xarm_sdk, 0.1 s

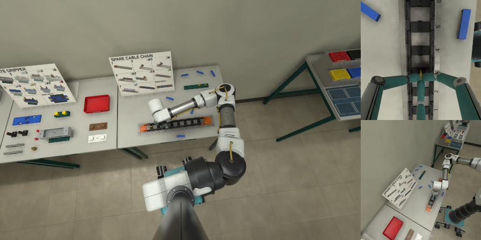R 423 -13 39, -1 -4 -100, -77 63 -2, 0, tips 0 -7 199, 5 4 199, -5 3 199. Base. Camera 34 -22 1096, 34 -10 -93, -28 -96 0
arm.set_servo_cartesian([423.4, -13.1, 39.2, -179.0, -2.1, -129.4])
arm.set_gripper_position(2)
arm.move_thumb(0.0, -7.0, 199.3)
arm.move_index(5.5, 3.5, 199.5)
arm.move_middle(-5.4, 3.0, 198.9)
base.move(0.0, 0.0, 0.0)

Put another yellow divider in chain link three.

arm.set_servo_cartesian([423.5, -13.8, 32.2, -179.0, -2.1, -129.4])
arm.move_thumb(0.0, 2.4, 195.7)
arm.move_index(-6.0, -5.5, 194.1)
arm.move_middle(4.6, -2.5, 194.7)
base.move(0.0, -0.1, 0.0)
